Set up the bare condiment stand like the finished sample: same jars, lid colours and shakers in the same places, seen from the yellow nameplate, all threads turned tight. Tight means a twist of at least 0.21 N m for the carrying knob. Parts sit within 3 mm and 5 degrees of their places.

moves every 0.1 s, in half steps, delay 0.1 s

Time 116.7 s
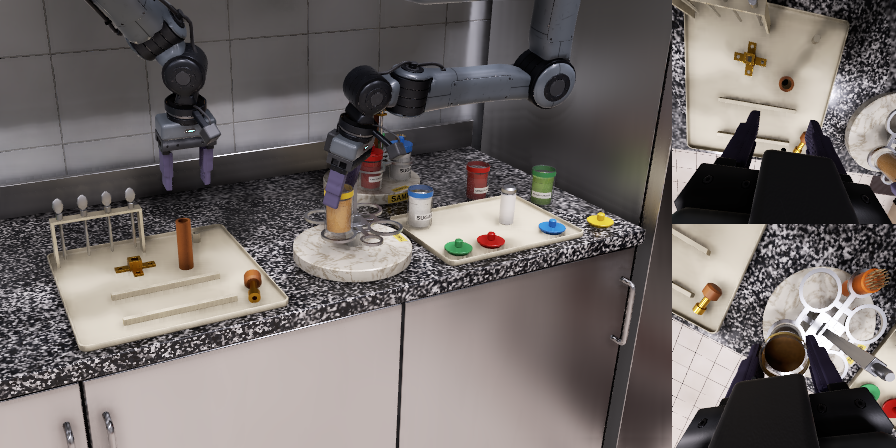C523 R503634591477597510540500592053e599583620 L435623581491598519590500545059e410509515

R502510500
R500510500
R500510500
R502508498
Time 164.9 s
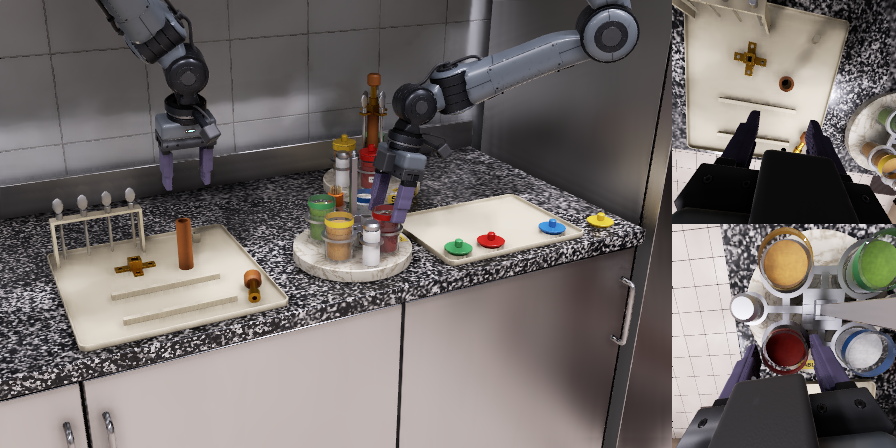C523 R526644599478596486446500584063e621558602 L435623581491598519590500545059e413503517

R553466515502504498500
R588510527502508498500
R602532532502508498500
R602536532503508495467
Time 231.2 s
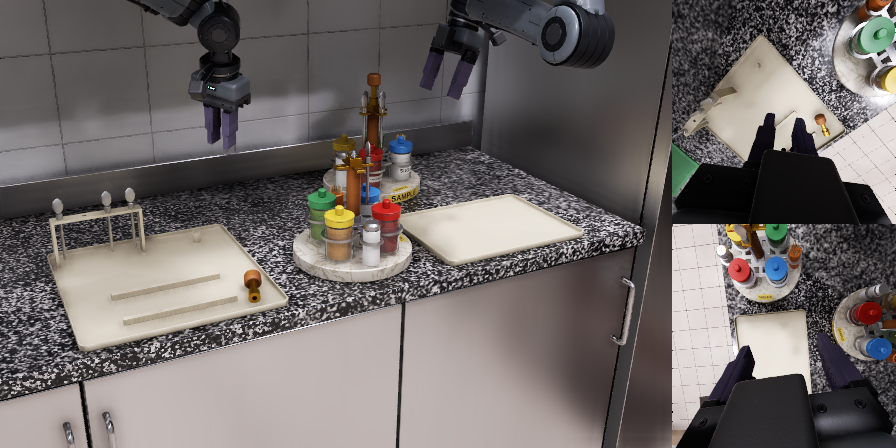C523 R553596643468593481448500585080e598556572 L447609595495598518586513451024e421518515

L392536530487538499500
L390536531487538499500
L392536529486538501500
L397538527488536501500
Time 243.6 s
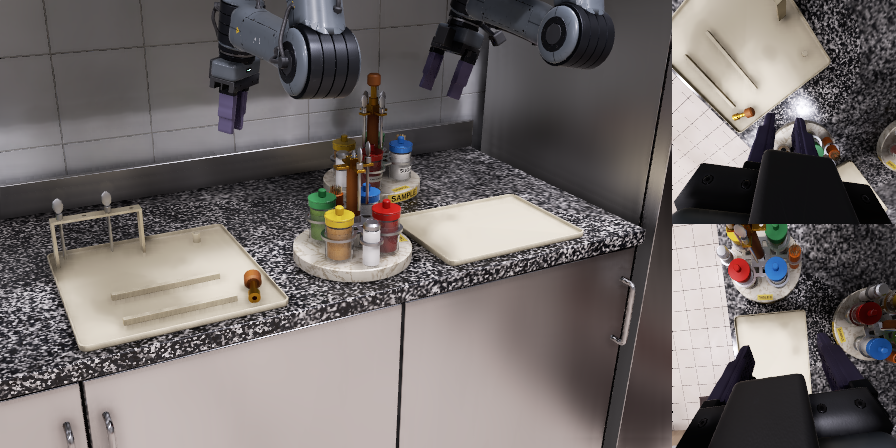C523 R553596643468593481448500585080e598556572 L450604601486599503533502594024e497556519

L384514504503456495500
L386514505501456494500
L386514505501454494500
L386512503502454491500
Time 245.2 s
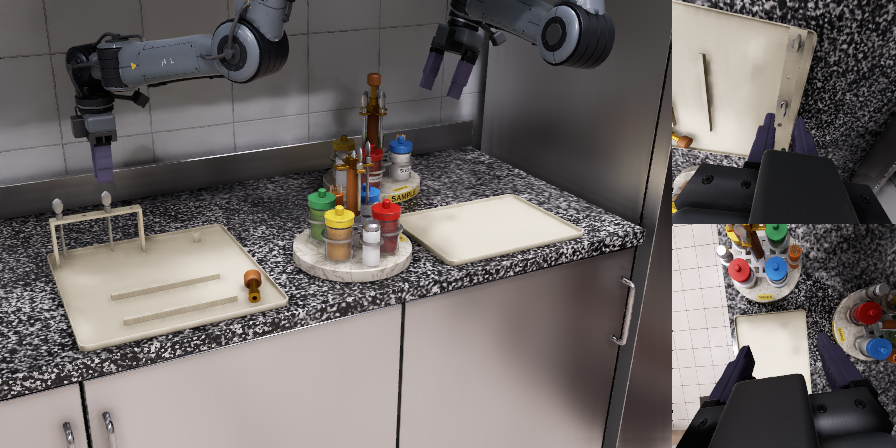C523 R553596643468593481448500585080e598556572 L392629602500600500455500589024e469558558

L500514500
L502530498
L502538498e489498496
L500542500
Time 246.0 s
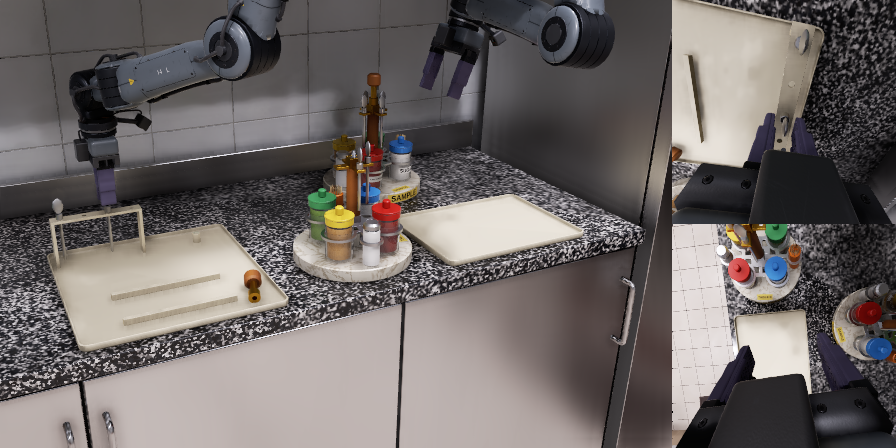C523 R553596644468593481448500585080e598556572 L392641602500600500455500589024e466557558

hold
L500500500500500500476
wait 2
L500500500
hold
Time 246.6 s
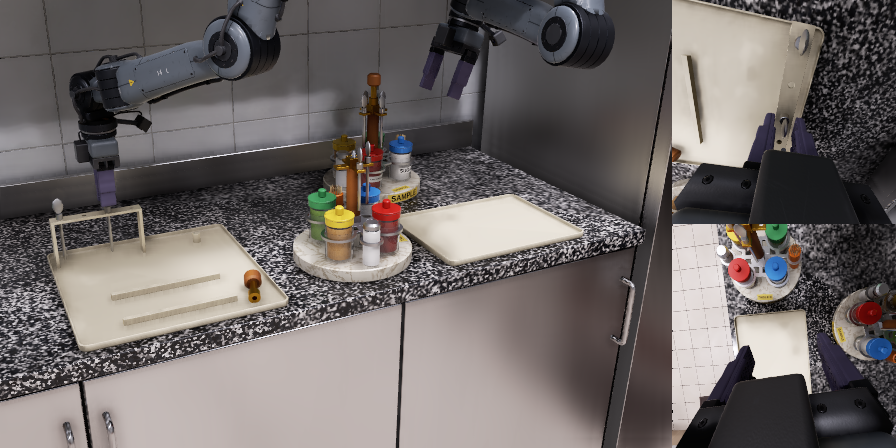C523 R553596643468593481448500585080e598556572 L392641602500600500455500589018e465557558

hold
hold
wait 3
L500482500
L500460500
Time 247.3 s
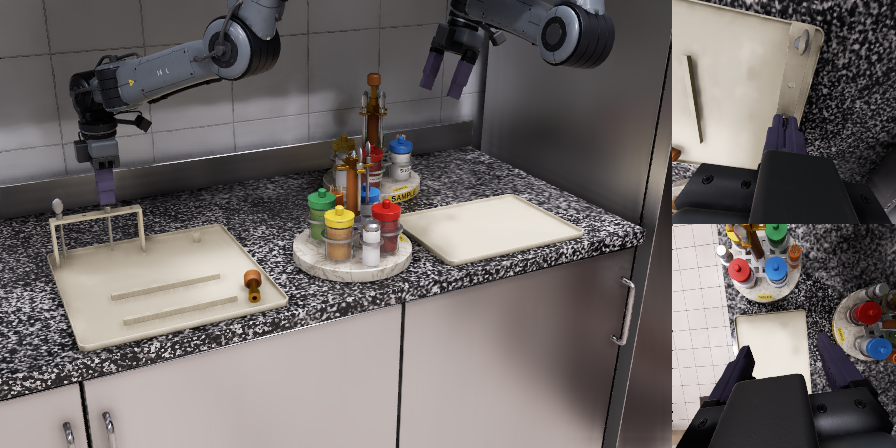C523 R553596643468593481448500585080e598556572 L392641602500600500455500589005e465557558

L500434500
L500410500
L502396502500502500500
L515396503500506502500
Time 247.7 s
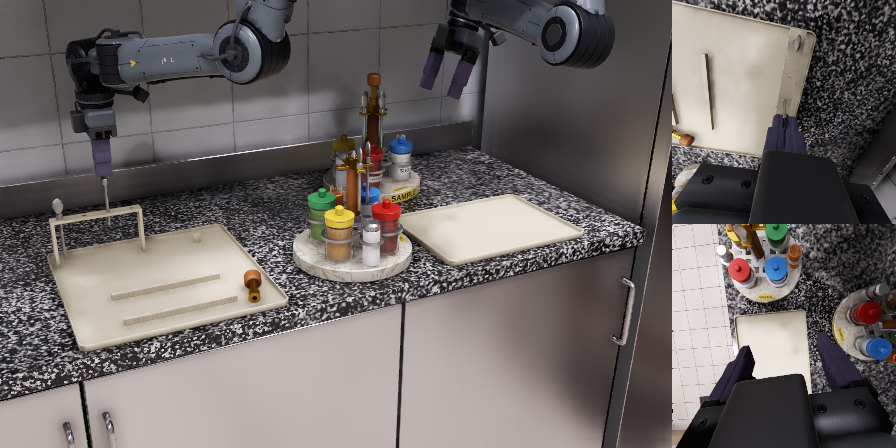C523 R553596643468593481448500585080e598556572 L392624602500600500455500590005e469558557

L550424505500520510500
L588458507500536518500
L607478509499546523500
L607480513499548525500
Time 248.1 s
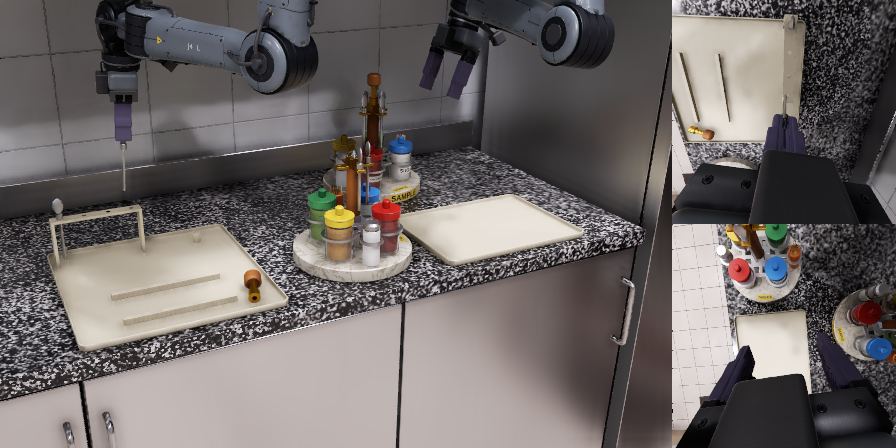C523 R553596643468593481448500585080e598556572 L406609603489599502474496596005e480561550

L608480515501546524500
L612482514502546520500
L612482516500548516500
L614482515497548513500
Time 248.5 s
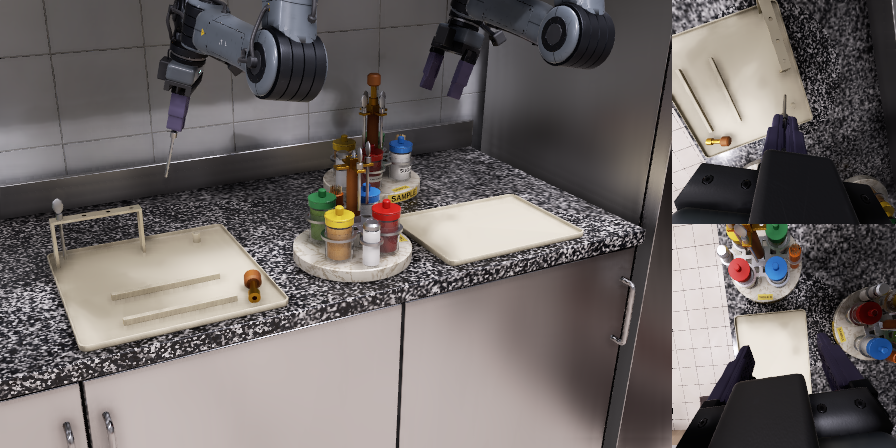C523 R553596643468593481448500585080e598556572 L430604606473596508510494599005e485558523

L618484512495548507500
L620484512494548501500e457482481
L620484512491548496500
L620484512488548492500
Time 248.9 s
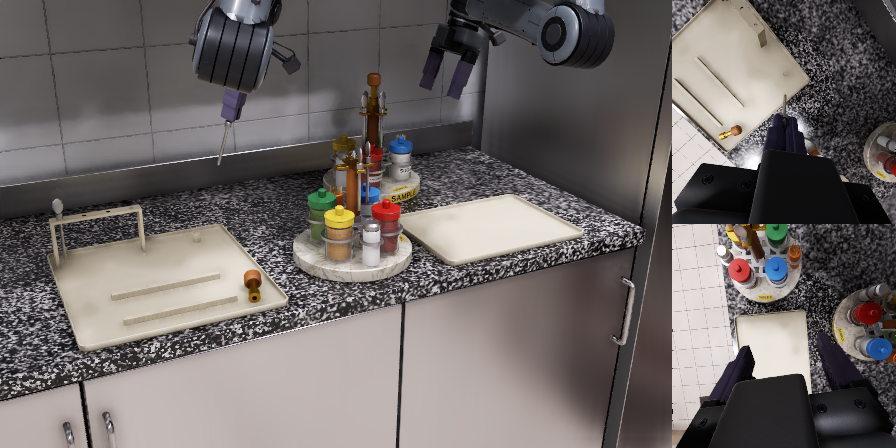C523 R553596643468593481448500585080e598556572 L455600609473595515545499589005e468550511

L623486509487548489500
L621484508485548487500
L619482508482546486500
L617482509482544486500
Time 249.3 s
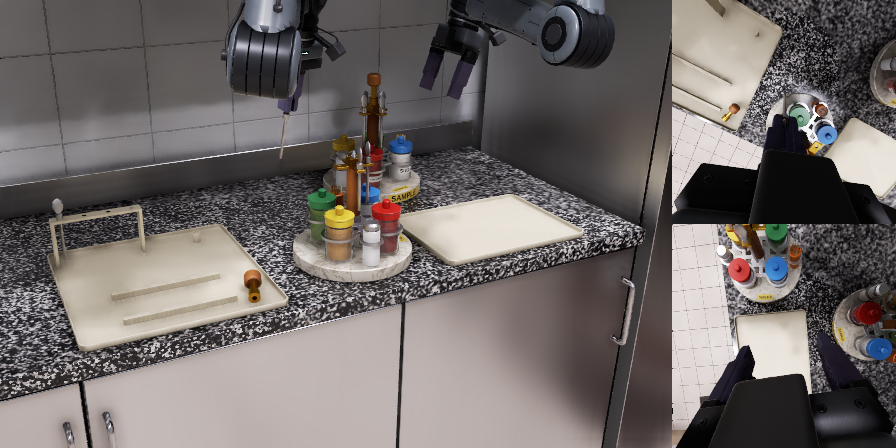C523 R553597643468593481448500585080e598556572 L482596611486598512575503567005e478554515

L610484506482542486500
L594488506485538487500
L566498504490526490500
L535508500493514495500
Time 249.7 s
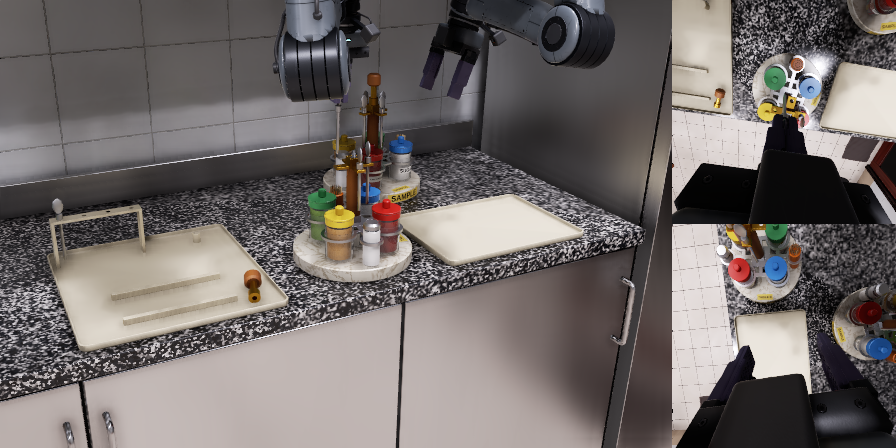C523 R553596644468593481448500585080e598556572 L505593613498600502591500541005e495557524

L514508499
hold
hold
hold
L500502500
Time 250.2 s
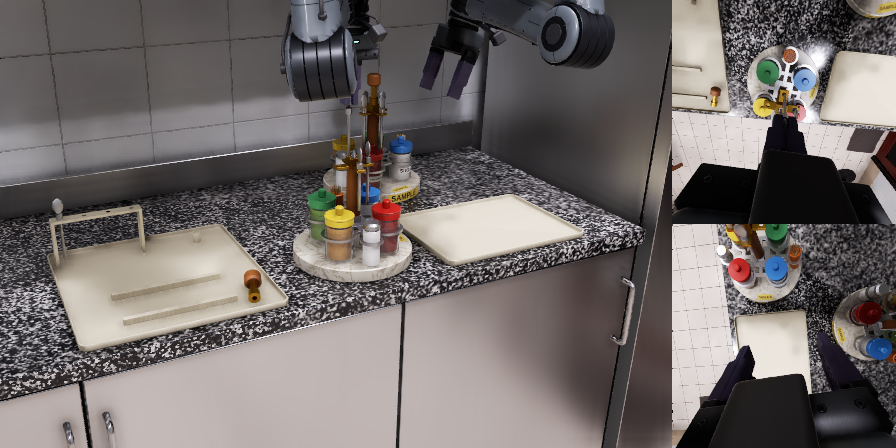C523 R553596643468593481448500585080e598555572 L508594612500600500593500537005e497558526

L500506500
L500508500498500502500
L500510500
L498510500
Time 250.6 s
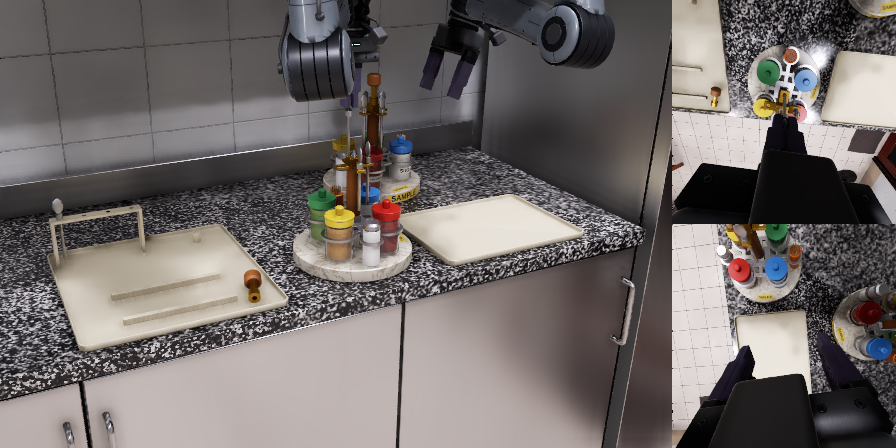C523 R553596643468593481448500585080e598556572 L508596612498600499593502537005e496558526

L500510498
hold
hold
L500502500
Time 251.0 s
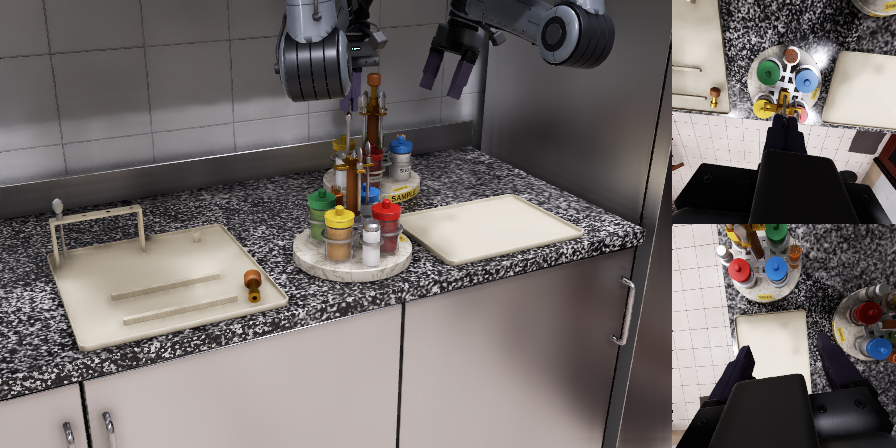C523 R553596643468593481448500585080e598556572 L508597612499600499593502537005e495558526

L500518500
L500536500
L500548500
L500556502
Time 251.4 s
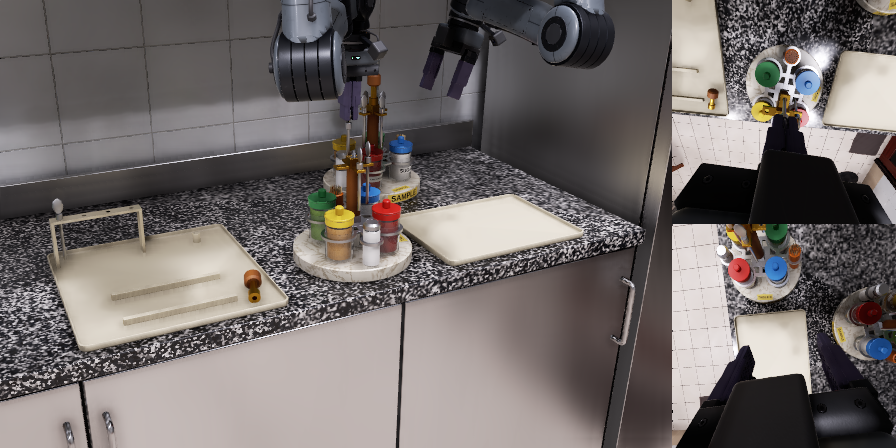C523 R553596643468593481448500585080e598556572 L508603612498600499593502537005e493558526

L500558502
L500554500
L500540498
L500524500
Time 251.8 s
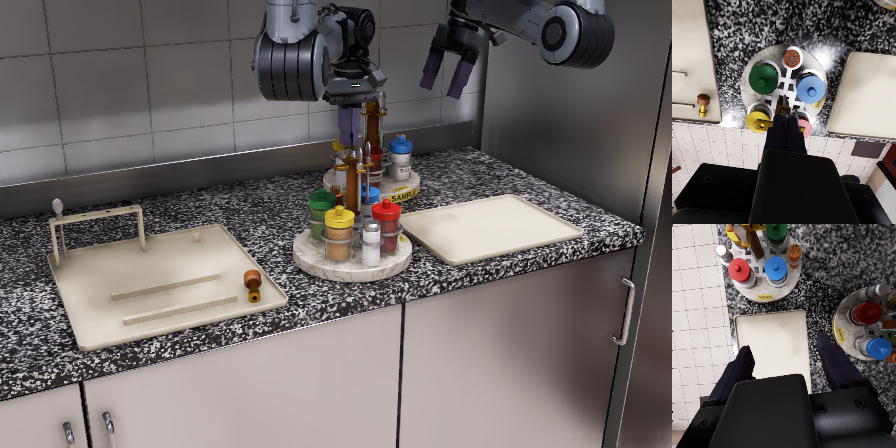C523 R553596643468593481448500585080e598556572 L508615612498600499593502537005e487558526

hold
hold
hold
hold
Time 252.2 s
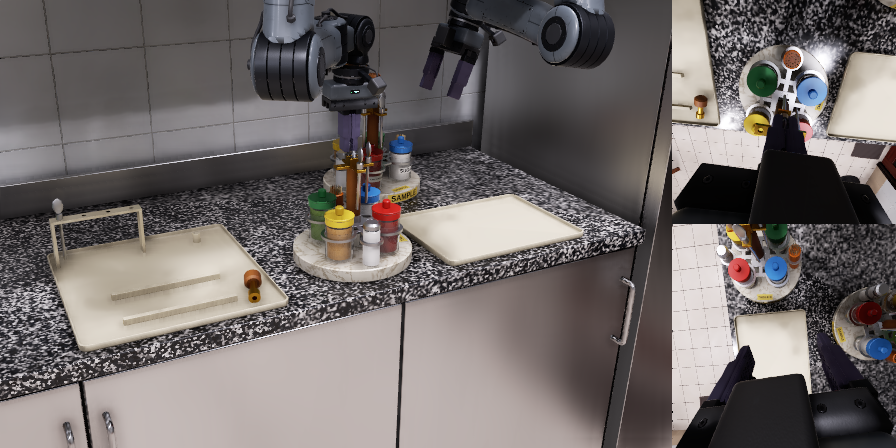C523 R553596643468593481448500585080e598555572 L508617612499600499593502537005e485558527

hold
hold
hold
hold
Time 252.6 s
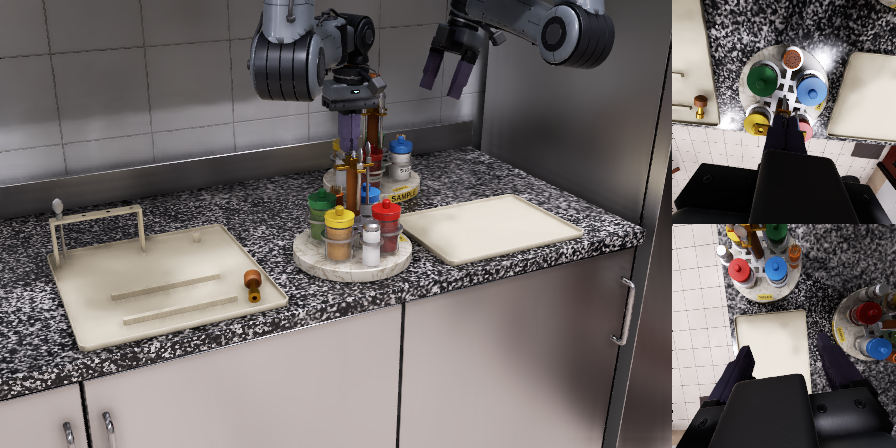C523 R553596643468593481448500585080e598556572 L508617612499600499593502537005e485558527

hold
hold
hold
hold
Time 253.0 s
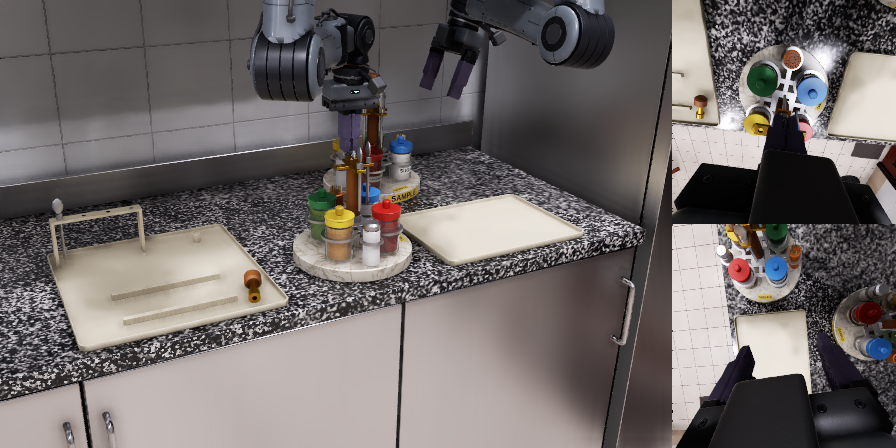C523 R553596643468593481448500585080e598556572 L508617612499600499593502537005e485558527

hold
hold
hold
hold
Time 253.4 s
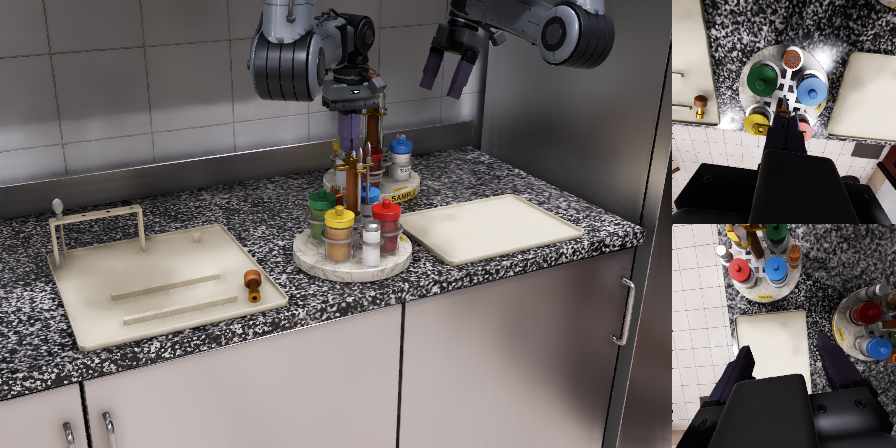C523 R553596643468593481448500585080e598556572 L508617612499600499593502537005e485558527

hold
hold
hold
hold
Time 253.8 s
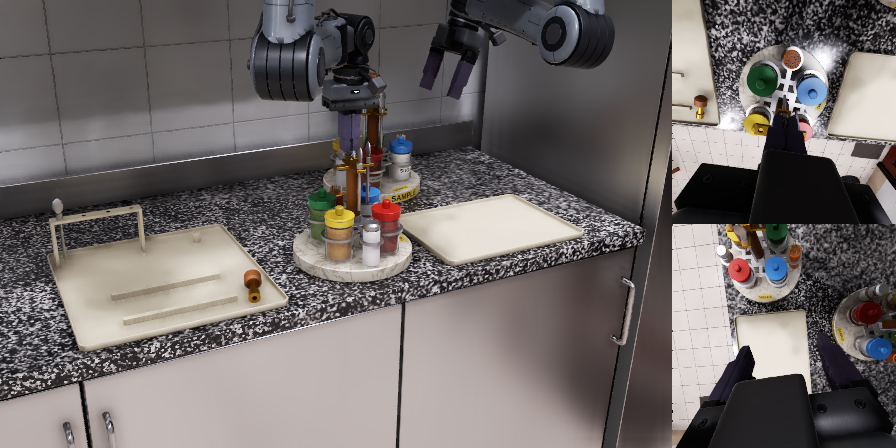C523 R553596643468593481448500585080e598556572 L508617612499600499593502537005e485558527

hold
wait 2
L500502500500500500510
hold
hold
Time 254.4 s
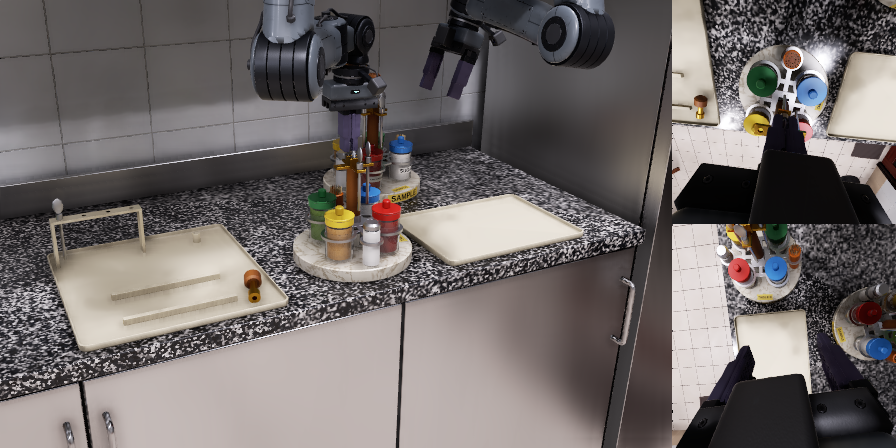C523 R553596643468593481448500585080e598555572 L508617612499600499593502537005e485558527

hold
hold
hold
hold
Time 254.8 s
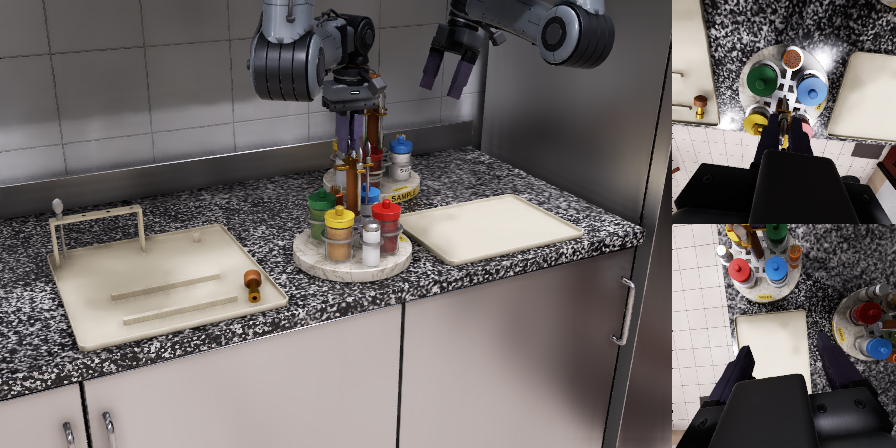C523 R553596643468593481448500585080e598556572 L508617612499600499593502537015e485558527

L500488500
L500470500
L496444501500498500500e536498494
L490420500500496500500e546498494
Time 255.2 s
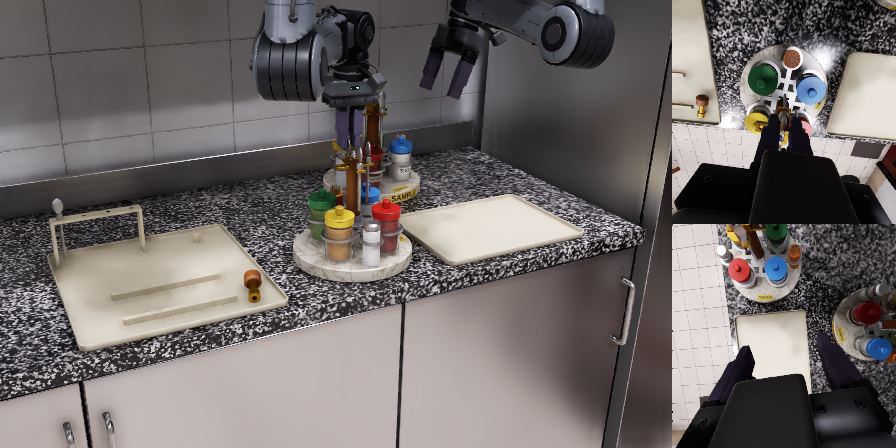C523 R553596643468593481448500585080e598556572 L508614612499600499593501537015e487558526

L464424494503488503500e532496487
L422450489503474505500e509492477
L394480485504464507500e496492472
L385502483506460509509
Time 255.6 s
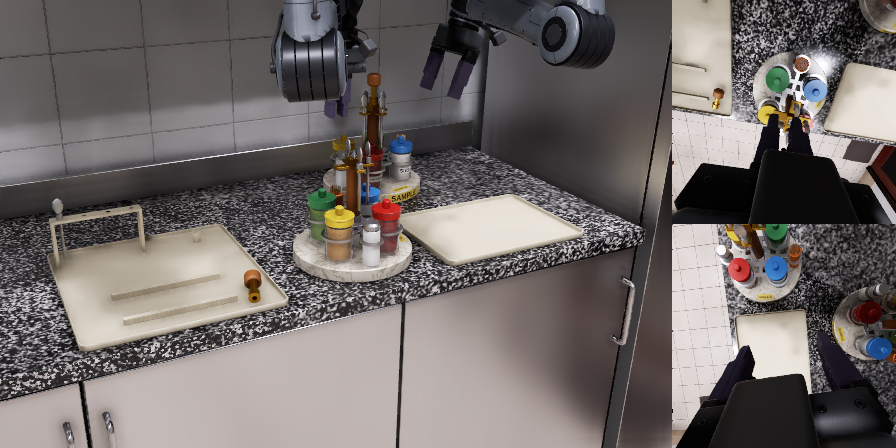C523 R553596643468593481448500585080e598556572 L499599611497600501588502547015e494557523

L383512483506460509500
L382512484506460507500
L382512484506460507500
L382514484506460507500
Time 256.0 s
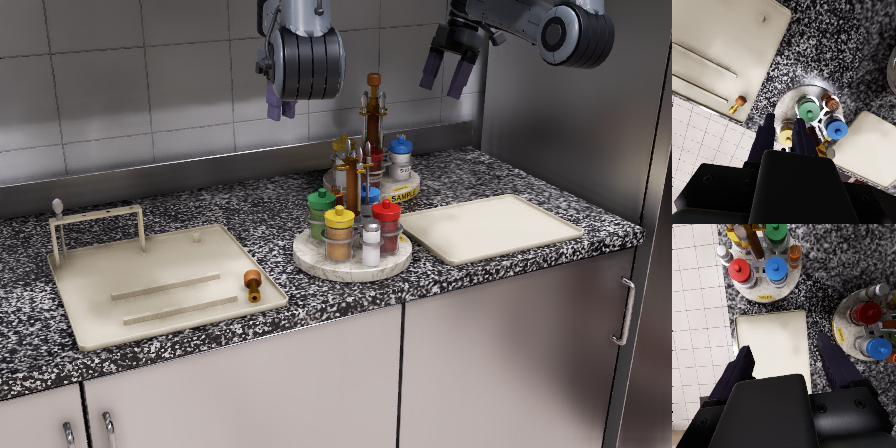C523 R553596643468593481448500585080e598556572 L473600608491600503570504572024e493556518

L382512484506458507500
L383512483505458505500
L383514483505460503500
L383514483504460501500
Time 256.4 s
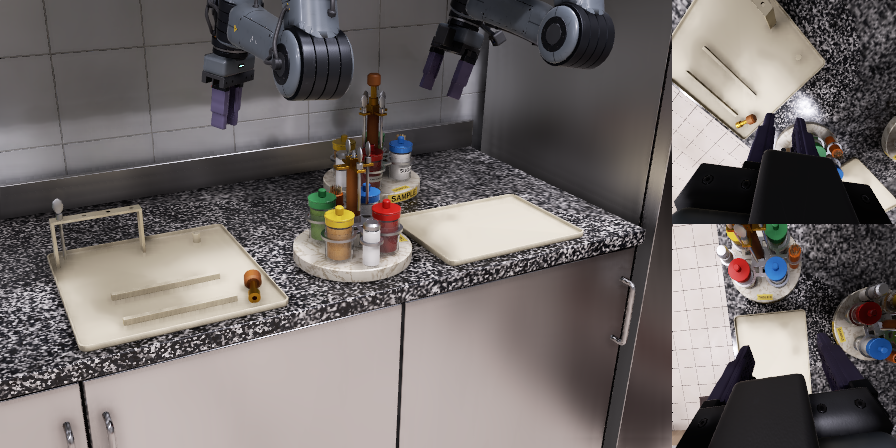C523 R553596643468593481448500585080e598556572 L447603603486599503543503590024e494557521

L383512483504460499500
L383512483502460498500
L385512483501460494500
L383512483503460493500
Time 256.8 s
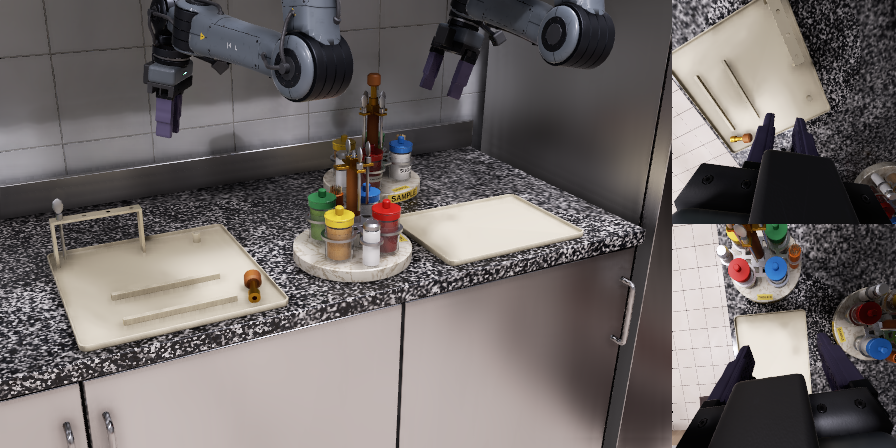C523 R553596643468593481448500585080e598556572 L421606599487599501514500599024e492560535

L386512485502460491500
L386512485500460492500
L386514485500460492500
L388516484502460491500
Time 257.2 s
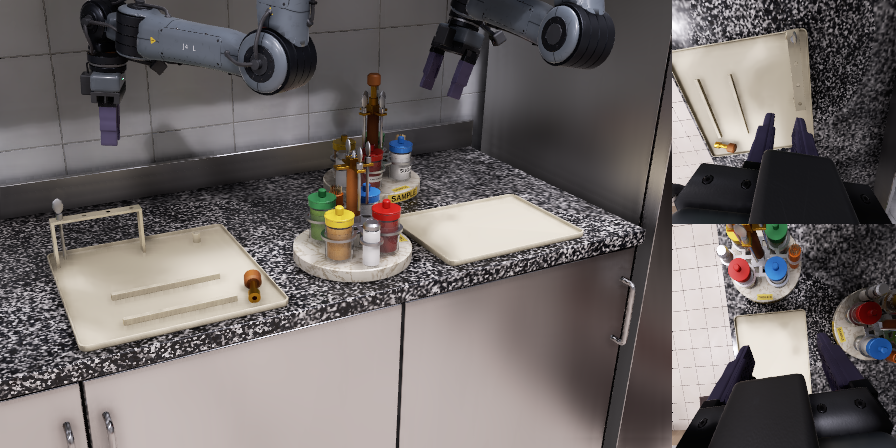C523 R553596644468593481448500585080e598556572 L396609595494600500483499599024e477560550

L405526489503466493500
L430542491501476496500
L457556493500484498500
L477562499500492500500
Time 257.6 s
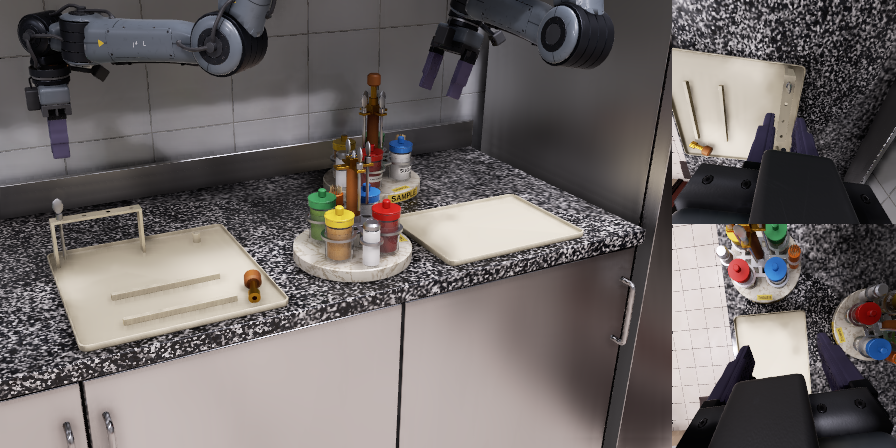C523 R553596644468593481448500585080e598556572 L375616592500600500459500591024e459555559

L492558500
L498546500
L500528500
L500510502
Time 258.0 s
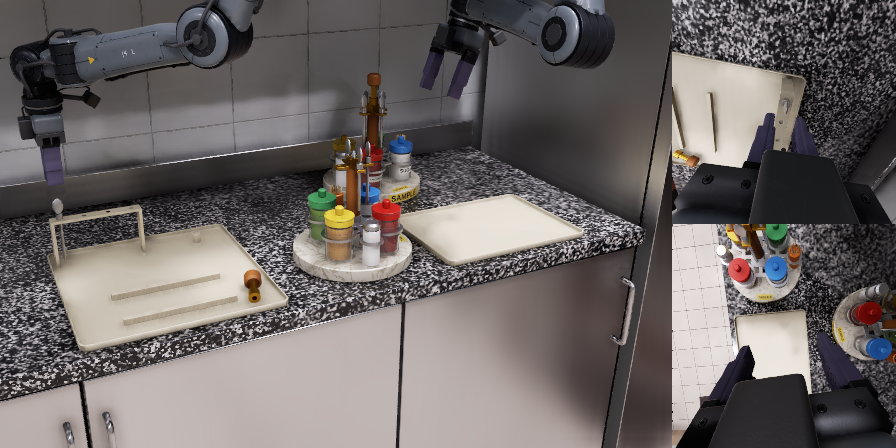C523 R553596643468593481448500585080e598556572 L372628591500600500455500589024e455553561

hold
hold
L500504500
L500514500
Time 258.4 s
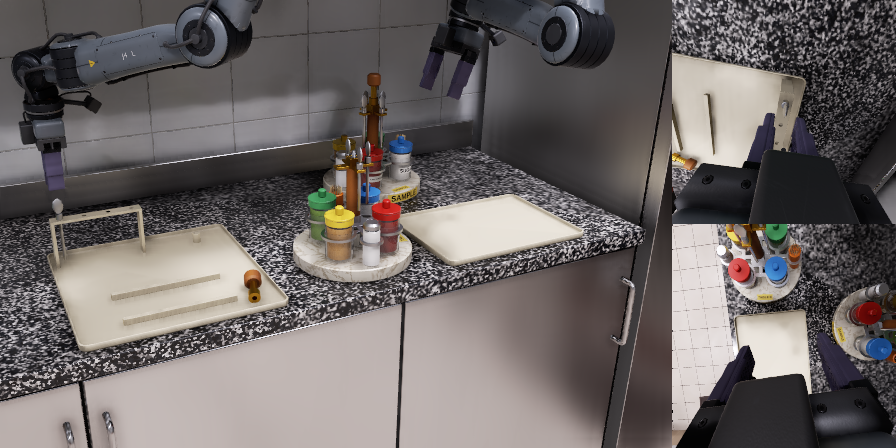C523 R553596643468593481448500585080e598556572 L372629592500600500455500589024e454553561

L498526500
L498538502500502500500
L498542502
L500538500
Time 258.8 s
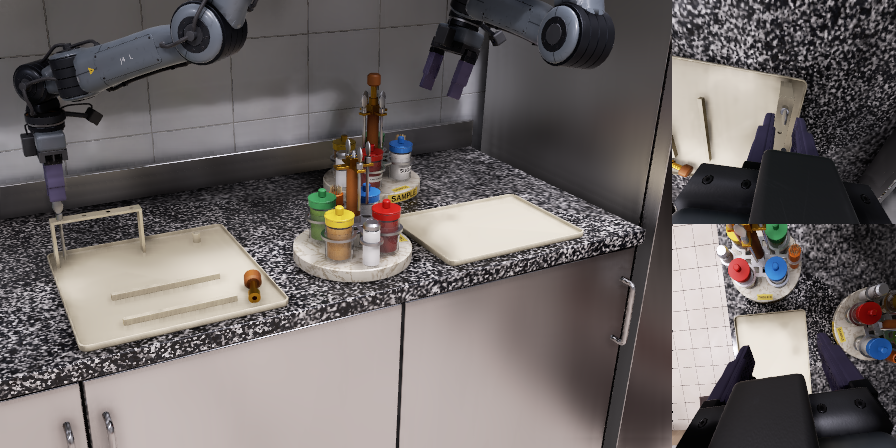C523 R553596643468593481448500585080e598556572 L372636592500600500456500590024e452552562

L500528500
L500514500
hold
hold
